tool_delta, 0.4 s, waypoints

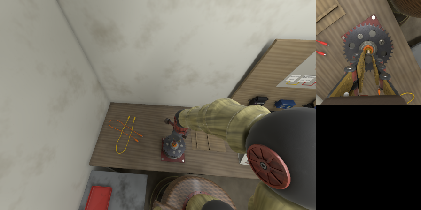R 113 772 267, -1 100 -1, -56 -1 -83, 16. Base. Camera 976, 0 82 57, 100 0 0

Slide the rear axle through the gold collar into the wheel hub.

R500500542500500500484 B500500500
